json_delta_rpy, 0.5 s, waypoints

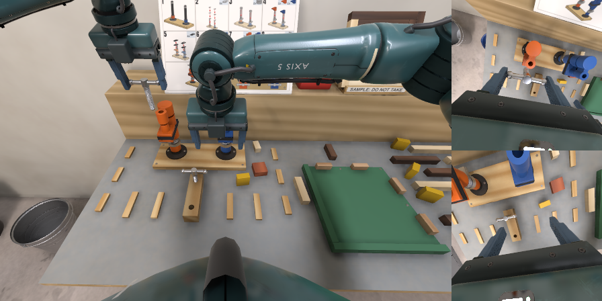R 447 15 201, 21 -1 -98, -2 -100 0, 91. L 543 191 305, 21 0 -98, -1 -100 0, 77. Base. Head 0 44. Camera 112 0 501, 72 0 -69, 0 -100 0

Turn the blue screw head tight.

{"right": {"position": {"x": 0.3, "y": 0.1, "z": 0.1}, "rotation": {"roll": 0.2, "pitch": 0.1, "yaw": -0.3}}, "left": {"position": {"x": 10.9, "y": -9.1, "z": -3.4}, "rotation": {"roll": 0.1, "pitch": 0.3, "yaw": 0.3}, "grip": 0.61}, "base": {"forward": 0.0, "left": 0.4, "turn_left": 0.0}, "head": {"pan": -0.2, "tilt": 0.0}}
